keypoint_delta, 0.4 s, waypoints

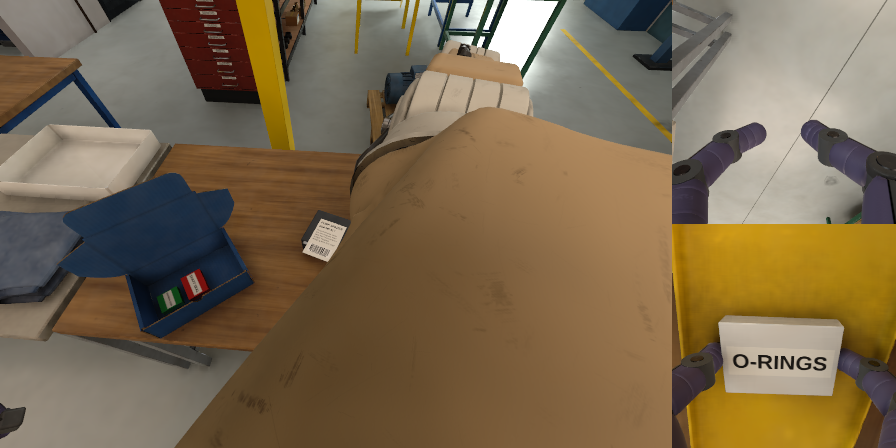R 275 649 629, 0 100 0, 0 0 -100, 75, tips 0 -49 146, 0 43 146. L -445 456 -40, -24 97 -9, 34 0 -94, 24, tips 0 20 146, 0 -20 146. Base. Head -68 55. Camera 672, 0 82 57, 100 0 0

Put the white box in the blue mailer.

R499473500500500485501501516t500510499i500487499 L500500500502500495498500504i500500500 B500500500 E501500
